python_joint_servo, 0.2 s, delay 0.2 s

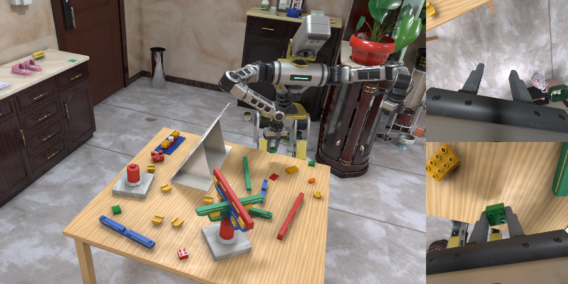R joints 99 41 -122 122 -98 64 73, 345 -154 76, -1 0 -100, 12 -99 0, 31. L joints 120 46 -109 77 109 -98 65, 501 300 327, 0 0 -100, -58 82 0, 48. Torso joints 372. Base. Camera 1804 -601 1011, -85 8 -52, 5 100 7
right.servo_j([1.725, 0.720, -2.127, 2.122, -1.705, 1.124, 1.276])
right.gripper.move(0.031)
left.servo_j([2.095, 0.801, -1.901, 1.351, 1.906, -1.707, 1.130])
left.gripper.move(0.048)
torso.move(0.372)
base.move(0.000, 0.000, 0.000)

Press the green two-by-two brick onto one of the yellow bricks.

right.servo_j([1.832, 0.848, -2.134, 2.175, -1.627, 1.175, 1.189])
right.gripper.move(0.021)
left.servo_j([2.094, 0.802, -1.901, 1.354, 1.905, -1.704, 1.131])
torso.move(0.373)
